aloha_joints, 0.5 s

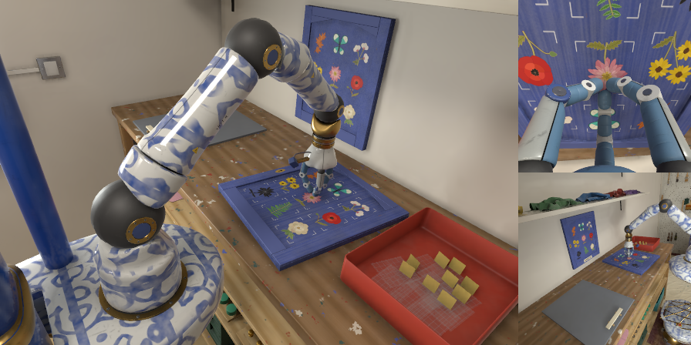R joints -2 41 8 88 -5 51 -42, 580 73 44, 0 2 -100, 60 80 1, 6, tips 0 -11 146, 10 5 146, -10 6 146. Torso joints 494. Base. Camera -29 -462 593, 51 68 -53, 81 -59 3
[-0.037, 0.724, 0.138, 1.529, -0.096, 0.891, -0.729, 0.05, 0.000, -0.011, 0.146, 0.010, 0.005, 0.146, -0.010, 0.006, 0.146, 0.494, 0.000, 0.000, 0.000]

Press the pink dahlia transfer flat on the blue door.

[-0.193, 0.884, 0.180, 1.235, -0.220, 1.076, -0.853, 0.05, 0.000, -0.012, 0.146, 0.010, 0.006, 0.146, -0.010, 0.006, 0.146, 0.494, 0.000, 0.000, 0.000]
